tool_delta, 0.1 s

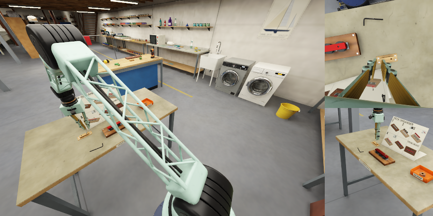R -639 674 621, 1 100 0, -91 1 -42, 20. Base. Camera 769, 0 61 79, 100 0 0

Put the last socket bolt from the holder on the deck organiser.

R500520514499499480500 B500500500
